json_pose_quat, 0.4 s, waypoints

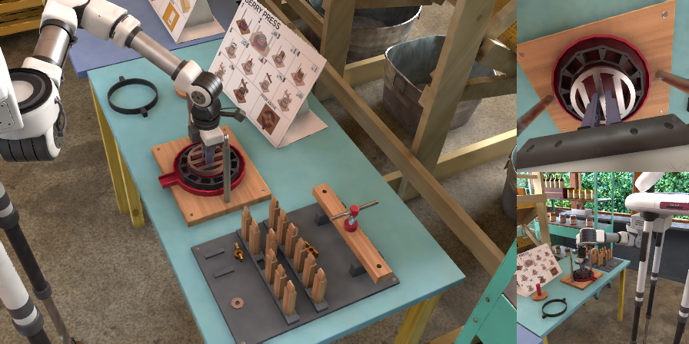R 633 95 64, -1 0 -100, 0 -100 0, 11. Base. Camera 276 -909 1135, 31 61 -73, 91 -42 3
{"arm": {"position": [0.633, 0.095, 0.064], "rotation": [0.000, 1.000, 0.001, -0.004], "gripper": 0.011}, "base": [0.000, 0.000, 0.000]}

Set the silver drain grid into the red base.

{"arm": {"position": [0.636, 0.097, 0.046], "rotation": [-0.001, 1.000, 0.001, -0.008], "gripper": 0.000}}
